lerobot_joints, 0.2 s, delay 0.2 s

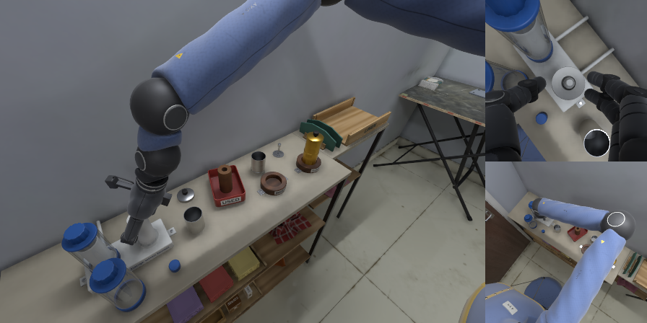R joints 101 11 -113 106 -50 -17 -130, 747 189 125, 33 30 -89, 67 -75 0, 63, tips 0 -44 177, 15 42 178, -15 42 178. Torso joints 783. Base. Camera 332 200 620, 55 -50 -68, -68 -73 -1
{"j1.pos": 100.5, "j2.pos": 11.3, "j3.pos": -113.1, "j4.pos": 105.8, "j5.pos": -50.2, "j6.pos": -16.6, "j7.pos": -130.3, "grip.pos": 42, "thumb_x.pos": 0.0, "thumb_y.pos": -43.6, "thumb_z.pos": 176.5, "index_x.pos": 15.2, "index_y.pos": 42.3, "index_z.pos": 178.0, "middle_x.pos": -15.2, "middle_y.pos": 42.1, "middle_z.pos": 177.6, "t1.pos": 783.5, "forward.pos": 0.0, "left.pos": 0.0, "turn_left.pos": 0.0}

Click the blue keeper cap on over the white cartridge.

{"j1.pos": 103.5, "j2.pos": 11.9, "j3.pos": -111.3, "j4.pos": 108.8, "j5.pos": -54.5, "j6.pos": -12.9, "j7.pos": -126.0, "grip.pos": 34, "thumb_x.pos": 0.0, "thumb_y.pos": -38.6, "thumb_z.pos": 176.5, "index_x.pos": 15.2, "index_y.pos": 37.3, "index_z.pos": 178.0, "middle_x.pos": -15.2, "middle_y.pos": 38.3, "middle_z.pos": 177.6, "t1.pos": 783.4, "forward.pos": 0.0, "left.pos": 0.0, "turn_left.pos": 0.0}
